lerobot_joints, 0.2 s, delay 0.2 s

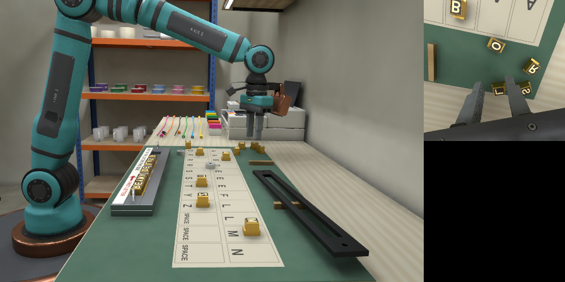R joints -8 9 103 0 69 -31, 719 95 75, -1 -1 -100, -63 77 0, 32. Camera 777 -855 263, -19 96 -22, 98 20 3
{"j1.pos": -8.3, "j2.pos": 8.9, "j3.pos": 102.6, "j4.pos": -0.4, "j5.pos": 68.8, "j6.pos": -30.7, "grip.pos": 29}

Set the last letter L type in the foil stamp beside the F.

{"j1.pos": -9.6, "j2.pos": 11.1, "j3.pos": 100.8, "j4.pos": 0.0, "j5.pos": 68.0, "j6.pos": -25.8, "grip.pos": 29}
